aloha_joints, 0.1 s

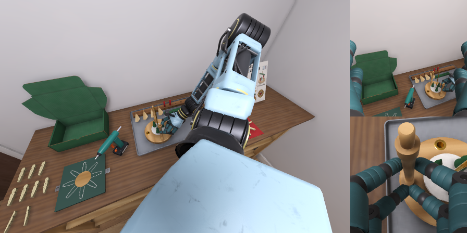R joints -4 117 -62 122 -136 -28 -71, 314 -368 108, 51 51 -69, 70 -72 -1, 9, tips 19 -13 130, 19 13 131, -19 6 130, -19 -6 130. L joints 72 43 2 124 -79 79 -72, 349 135 685, 47 -88 -7, -88 -47 -1, 112, tips 19 66 131, 19 -66 131, -19 -66 131, -19 66 131. Torso joints 758. Base. Head -63 49. Camera 88 -70 655, 30 -58 -76, -89 -46 0
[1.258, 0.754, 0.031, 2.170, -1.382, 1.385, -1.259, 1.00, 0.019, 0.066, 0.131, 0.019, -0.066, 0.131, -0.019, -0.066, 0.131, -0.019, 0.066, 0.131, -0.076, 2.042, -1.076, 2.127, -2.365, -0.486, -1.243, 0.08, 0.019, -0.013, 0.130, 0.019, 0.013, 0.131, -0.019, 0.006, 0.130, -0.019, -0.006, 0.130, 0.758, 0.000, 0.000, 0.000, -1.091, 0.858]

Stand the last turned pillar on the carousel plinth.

[1.257, 0.754, 0.031, 2.170, -1.383, 1.385, -1.258, 1.00, 0.019, 0.066, 0.131, 0.019, -0.066, 0.131, -0.019, -0.066, 0.131, -0.019, 0.066, 0.131, -0.077, 2.034, -1.075, 2.123, -2.366, -0.482, -1.246, 0.00, 0.019, -0.007, 0.128, 0.019, 0.005, 0.128, -0.019, -0.001, 0.127, -0.019, 0.002, 0.127, 0.758, 0.000, 0.000, 0.000, -1.091, 0.857]
